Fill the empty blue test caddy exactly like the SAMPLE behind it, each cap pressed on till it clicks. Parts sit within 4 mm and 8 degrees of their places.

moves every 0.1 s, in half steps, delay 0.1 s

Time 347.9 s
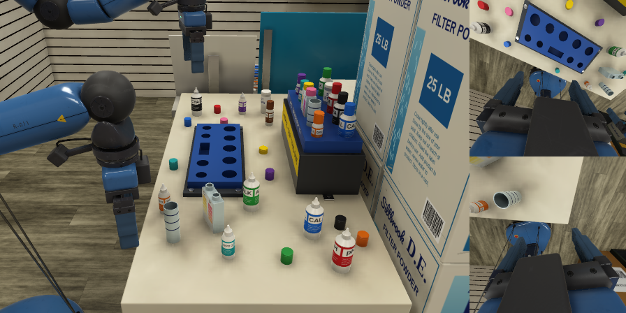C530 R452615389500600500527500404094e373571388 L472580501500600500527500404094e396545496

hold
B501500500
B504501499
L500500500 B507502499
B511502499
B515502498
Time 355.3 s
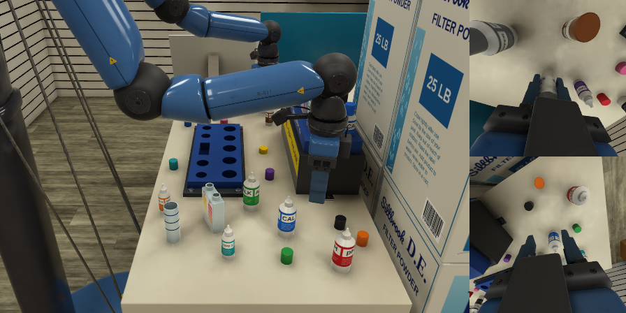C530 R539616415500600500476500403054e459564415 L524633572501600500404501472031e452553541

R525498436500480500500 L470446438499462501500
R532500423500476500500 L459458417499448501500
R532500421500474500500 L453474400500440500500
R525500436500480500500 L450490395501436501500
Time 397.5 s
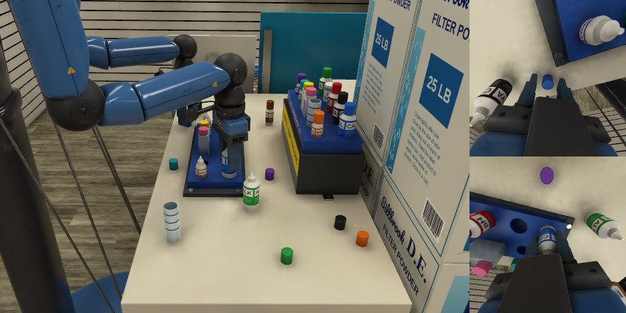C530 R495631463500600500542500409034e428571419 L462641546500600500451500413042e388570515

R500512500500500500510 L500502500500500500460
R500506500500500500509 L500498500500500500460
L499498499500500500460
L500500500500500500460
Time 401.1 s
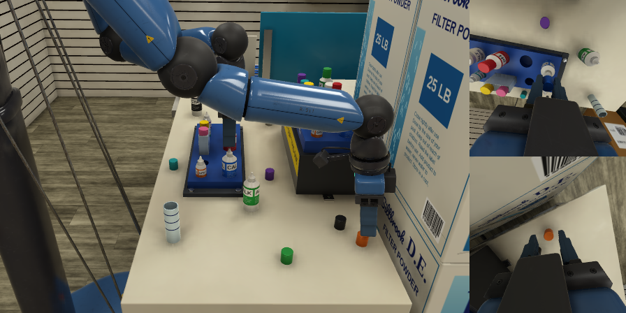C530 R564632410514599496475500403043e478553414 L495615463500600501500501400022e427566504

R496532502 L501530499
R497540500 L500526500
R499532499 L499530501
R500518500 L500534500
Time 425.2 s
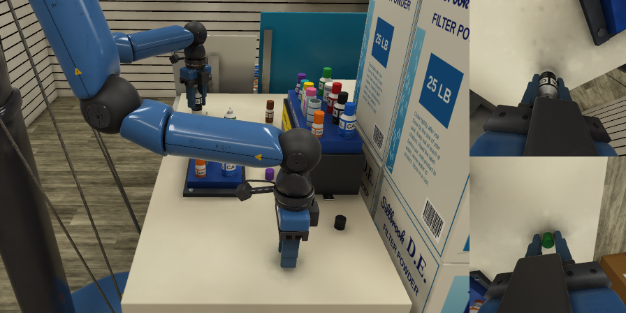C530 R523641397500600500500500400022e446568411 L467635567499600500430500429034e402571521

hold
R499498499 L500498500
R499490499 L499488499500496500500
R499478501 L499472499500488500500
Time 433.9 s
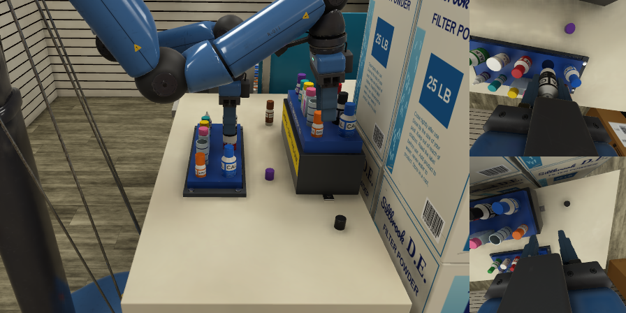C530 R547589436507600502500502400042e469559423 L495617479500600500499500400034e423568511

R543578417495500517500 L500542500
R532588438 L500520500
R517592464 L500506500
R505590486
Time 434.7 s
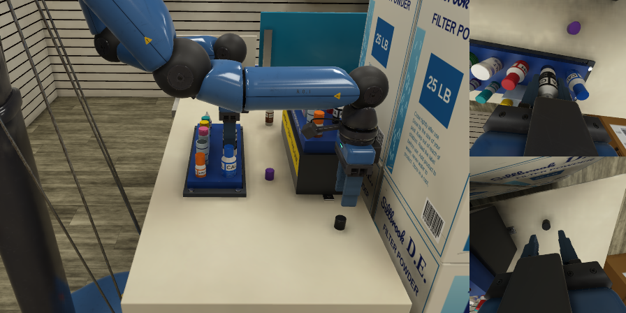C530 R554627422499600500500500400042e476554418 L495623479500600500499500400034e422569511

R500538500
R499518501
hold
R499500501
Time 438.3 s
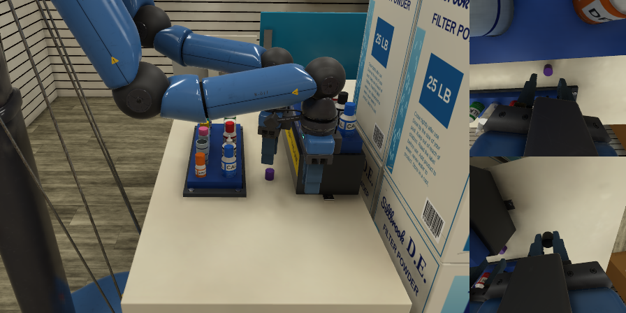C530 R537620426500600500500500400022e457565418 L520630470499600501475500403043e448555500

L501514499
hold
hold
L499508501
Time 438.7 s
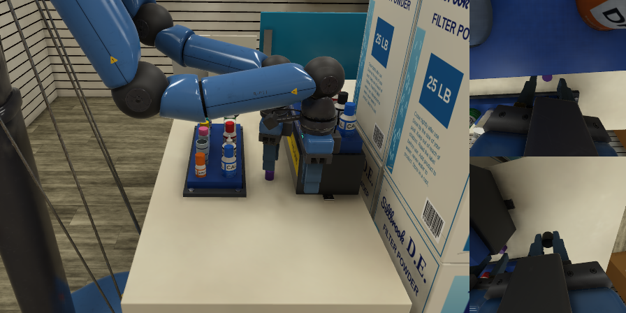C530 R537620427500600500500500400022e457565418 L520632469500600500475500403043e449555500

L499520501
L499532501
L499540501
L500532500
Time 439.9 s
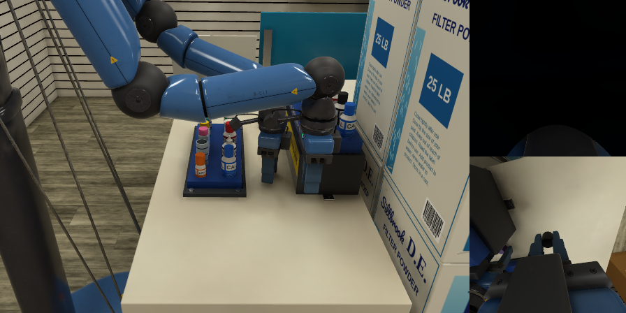C530 R537620427500600500500500400022e457565418 L520641470500600500474500403033e452553499

L500500500501500501467
hold
L500498500500500500500
L500490500
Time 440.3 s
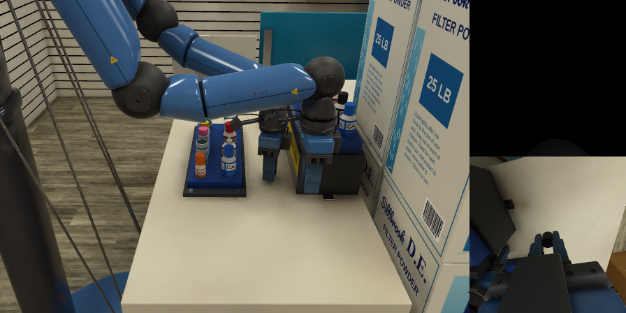C530 R537620427500600500500500400022e457565418 L520641470500600500474500403021e452553499

R499498501 L499478501
R495488506 L496452504
R488478513 L491428510500498500500
R476472529 L479414529500496500500
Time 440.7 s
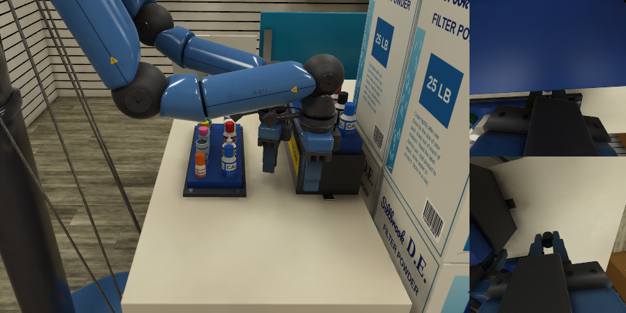C530 R536618428500600500500500400022e456565419 L520631471500600500475500403021e447557501

R463468547 L464412548500494500500
R447476565 L448422569500492503500
R436490580 L435436587500488503500
R431498588 L428460597501488501500
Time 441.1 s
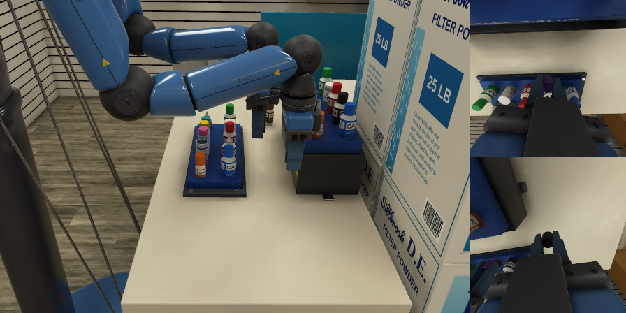C530 R525613442501600500500500400022e448568422 L509614485501600499481499402021e433565510

R429500590500502503500 L427482598501488501500
R429500590 L428494597501488501500
R429500590 L428500597501488501500
R431500585 L430504595501488501500
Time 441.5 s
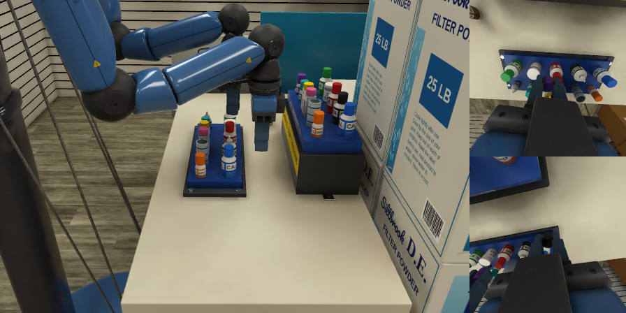C530 R511613459500600499499499400022e442569424 L495611504501600500489500401021e420569517

R433500583 L431506591501488501500
R444500571 L440518581501488501500
R459500554 L452534565501492501500
R476500532 L469532540500496500500
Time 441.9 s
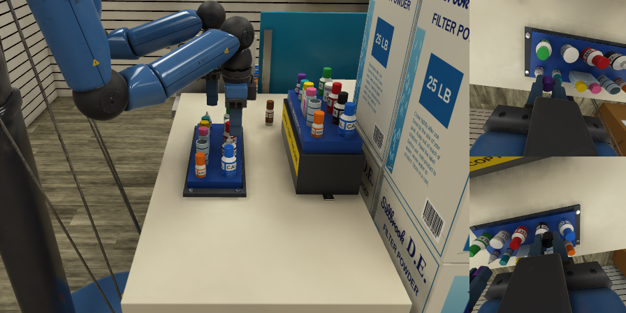C530 R496613477500600499499499400022e437570427 L480615524500600500498500400021e402571521

R489500515 L485522519
R497502506 L496510507501498501500
hold
L500500500
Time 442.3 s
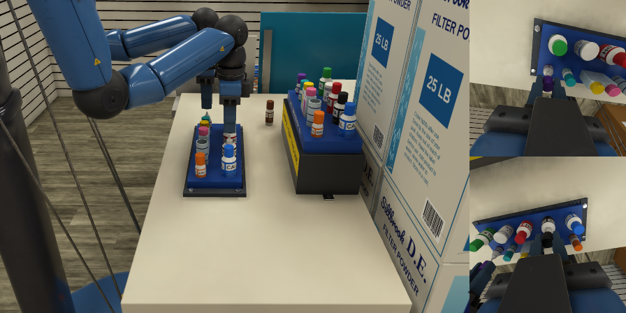C530 R495613479499600500499500400022e437570427 L478618527499600500500500400021e400571520

R500498500
hold
hold
hold
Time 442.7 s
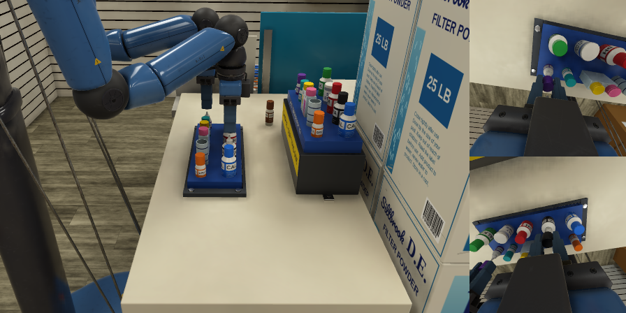C530 R495613479499600500499500400022e437570427 L478618527500600500500500400021e400571520

R497514497 L500514497
R496530496 L500528497
R497532497 L499532499
R499528499 L499528499
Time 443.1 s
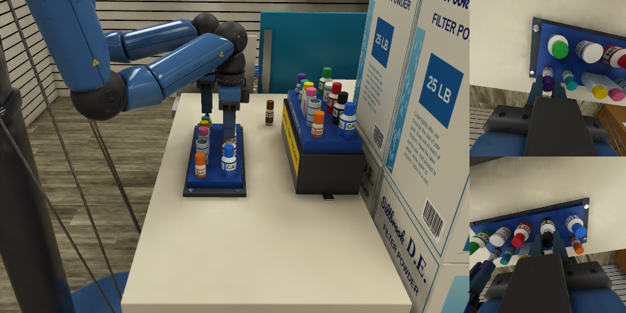C530 R495618479499600500499500400022e436570426 L478623527499600500500500400021e399571520

R500528500 L500528500
R500530500 L500528500
R499522499 L499522501
R499518499 L499518501500500500500
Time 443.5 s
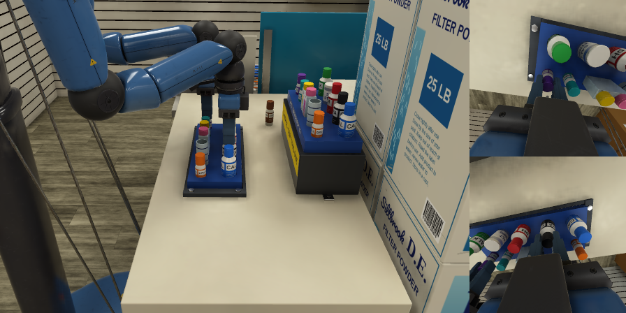C530 R494621479500600500499500400022e435570426 L478626527501600500500500400021e399571520

R501502499499500501500 L501504501
R501486499 L501488501
R501484501 L501486501
hold
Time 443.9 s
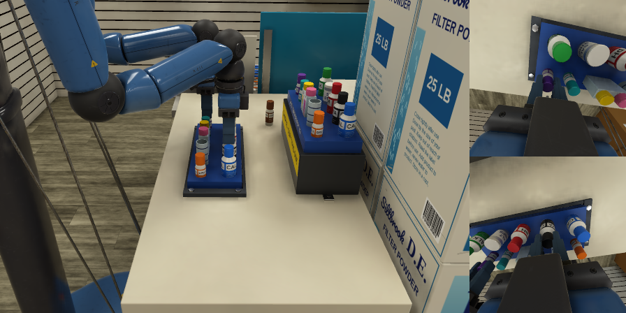C530 R495620479499600500499500400022e435570426 L478625527500600500500500400021e399572520

hold
hold
hold
hold
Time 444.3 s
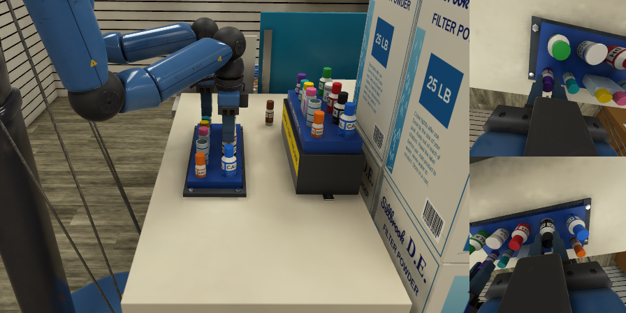C530 R494619479500600500499500400022e435570426 L478624527501600500500500400021e399571520

L500500500
hold
hold
hold
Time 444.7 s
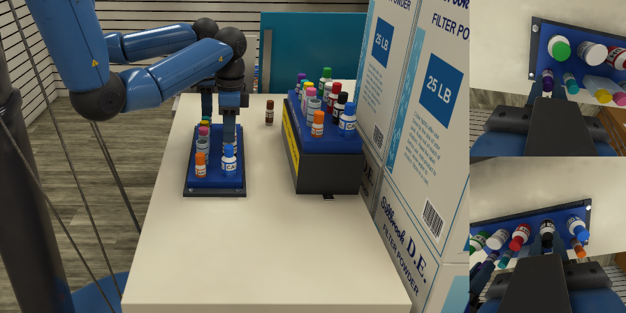C530 R495619479500600500499500400022e435570426 L478624527500600500500500400021e399571520

R499506499 L500506500
R500512500500500500510 L500514500500500500510
R500510500500500500509 L500510500500500500509
hold
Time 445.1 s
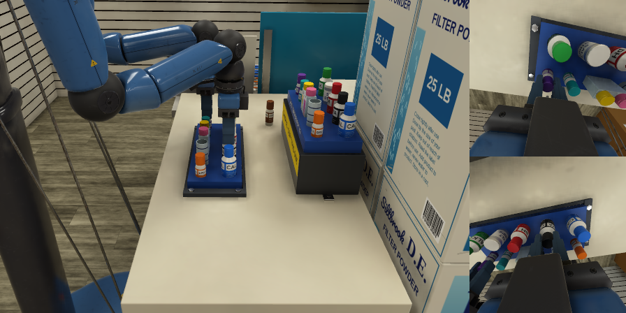C530 R494621479500600500499500400022e435570426 L478626527500600500500500400021e398571520

hold
hold
hold
R500498500 L500498500
R500490500 L500492500
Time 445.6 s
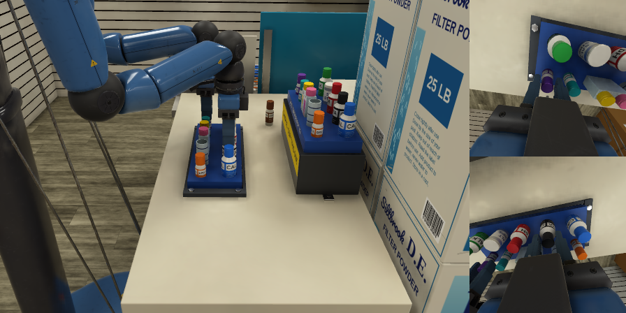C530 R494621479500600500499500400031e435570426 L478626527500600500500500400030e398571520

R500478500 L500480500
R500460500 L500458503
R498448496 L496440510500498500540
R491458483500498500500 L487440526500496500540
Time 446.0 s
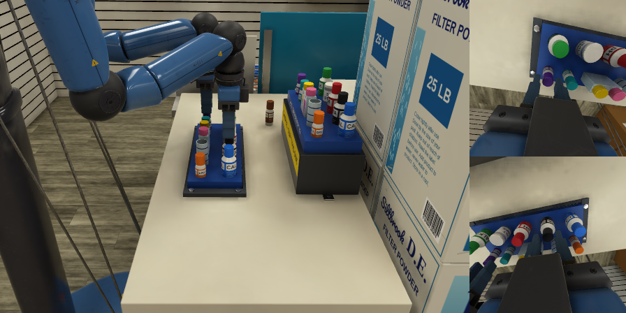C530 R494613479500600500499500400031e436570426 L478617528500600500500500400030e399571520

R480476468500496500540 L475450545500492500540
R463490445499494501540 L464470570501488501540
R451498423499492501540 L456488587501486501540
R442500409500490500540 L452496594500484500540
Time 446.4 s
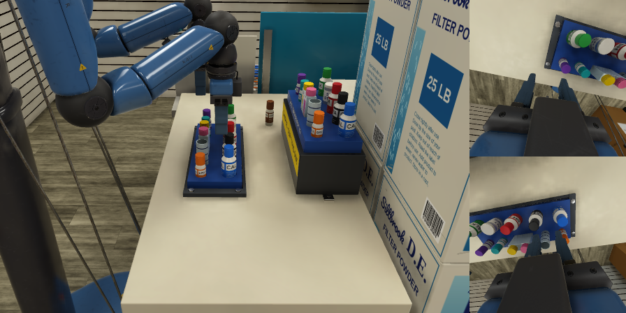C530 R487610467499600500504500400038e427571418 L471610542500600500508500400063e397571519

R439500404500488500540 L454500593500484500531
R439502404500488500540 L463500577501486501500
R440502405499490499527 L472500558501490501500
R440502405499490499500 L482502538501494501500
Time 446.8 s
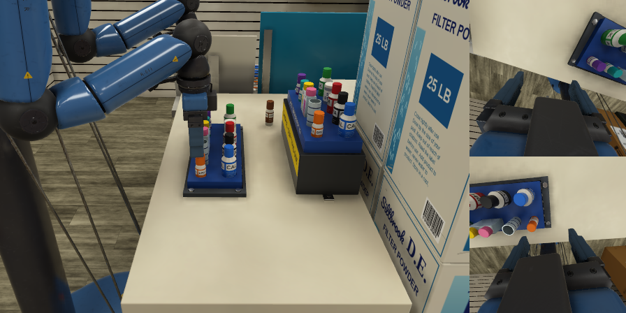C530 R473610446500600501513501401094e407569405 L462610559501600499518499402094e397571518

R443502408499490501500 L491502519501496501500
R451500423499490501500
R463500442499492499500
R478500464
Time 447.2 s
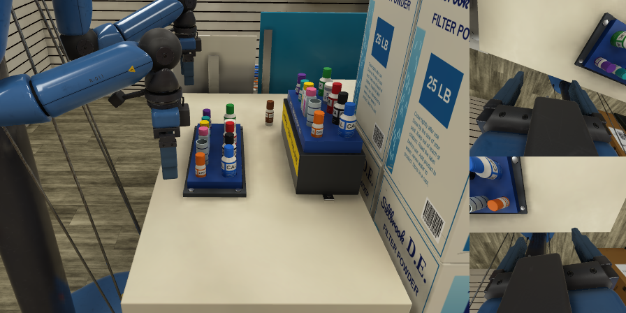C530 R463610430500600501519501402094e391565403 L461610562500600500520500402094e397571518

R492500482 L501500501
R498502493
hold
hold
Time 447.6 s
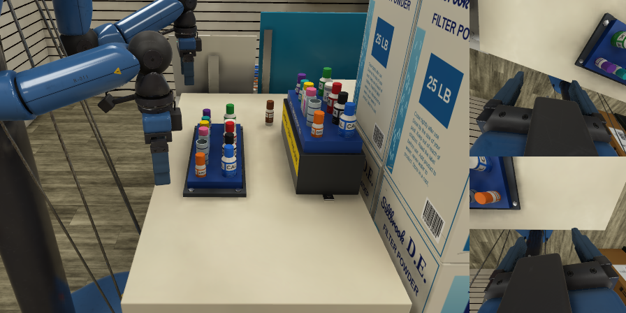C530 R461610426500600500520500402094e385562404 L461610562500600500520500402094e397571518

hold
hold
hold
hold
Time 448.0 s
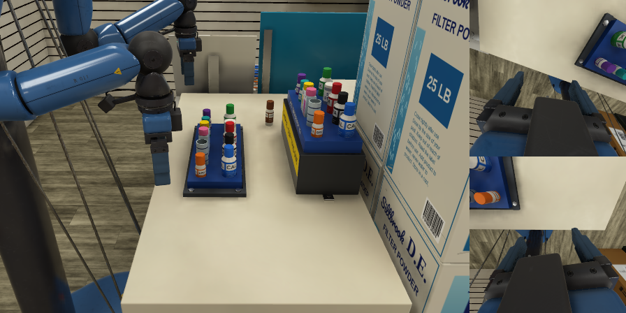C530 R461610426500600500520500402094e385562404 L461610562500600500520500402094e397571518

hold
hold
hold
hold
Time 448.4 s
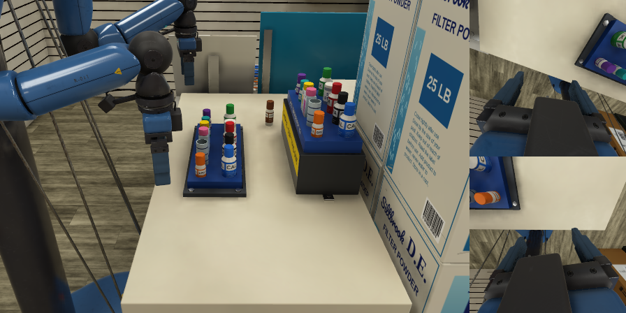C530 R461610426500600500520500402094e385562404 L461610562500600500520500402094e397571518

hold
hold
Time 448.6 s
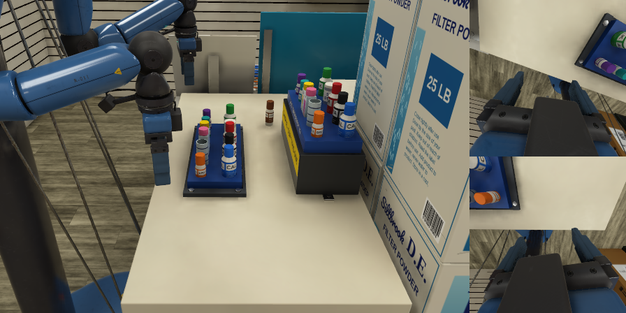C530 R461610426500600500520500402094e385562404 L461610562500600500520500402094e397571518

hold
hold
hold
hold
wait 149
done
